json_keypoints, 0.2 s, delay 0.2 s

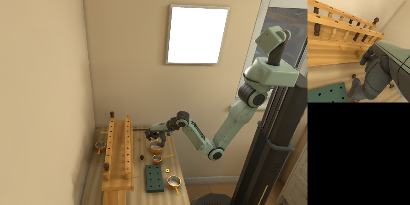R 589 63 258, 13 5 -99, 85 -52 8, 28, tips 22 24 129, 22 89 132, 8 53 90, -13 48 80. Base. Camera 571 1096 1147, 3 -86 -51, -100 -7 5
{"arm": {"points": [574.1, 56.8, 377.0, 569.0, 75.4, 256.2, 609.7, 50.3, 260.1], "thumb": [21.9, 23.8, 129.4], "index": [21.7, 89.2, 131.8], "middle": [7.6, 52.8, 90.2], "ring": [-13.4, 48.3, 79.7]}, "base": [0.0, 0.0, 0.000]}

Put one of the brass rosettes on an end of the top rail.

{"arm": {"points": [536.3, 44.2, 300.0, 529.7, 64.3, 179.9, 558.1, 32.4, 180.7], "thumb": [21.8, 26.8, 128.9], "index": [22.1, 84.2, 130.5], "middle": [7.5, 52.7, 90.2], "ring": [-13.4, 48.3, 79.8]}}
